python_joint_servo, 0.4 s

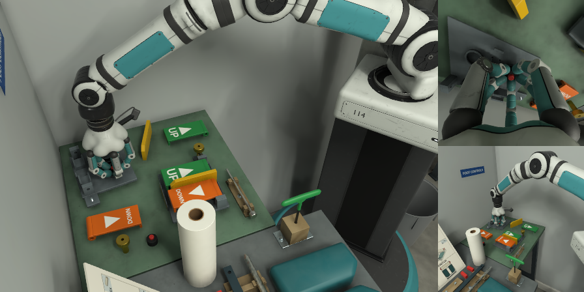R joints 51 63 61 0 56 -81, 491 -539 30, 0 0 -100, 87 50 0, 16, tips 0 -17 143, 16 -5 143, 10 13 143, -9 13 144, -15 -5 143. Torso joints 679. Base. Camera 918 59 754, -61 -40 -69, -54 84 0
arm.servo_j([0.896, 1.093, 1.065, 0.000, 0.978, -1.415])
arm.gripper.move(0.016)
arm.move_thumb(0.000, -0.017, 0.143)
arm.move_index(0.016, -0.005, 0.143)
arm.move_middle(0.010, 0.013, 0.143)
arm.move_ring(-0.009, 0.013, 0.144)
arm.move_little(-0.015, -0.005, 0.143)
torso.move(0.679)
base.move(0.000, 0.000, 0.000)

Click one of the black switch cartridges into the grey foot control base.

arm.servo_j([0.897, 1.123, 1.055, -0.001, 0.965, -1.415])
arm.gripper.move(0.014)
arm.move_thumb(0.000, 0.007, 0.126)
arm.move_index(-0.018, 0.006, 0.114)
arm.move_middle(-0.011, -0.015, 0.114)
arm.move_ring(0.012, -0.016, 0.114)
arm.move_little(0.018, 0.006, 0.114)
torso.move(0.678)
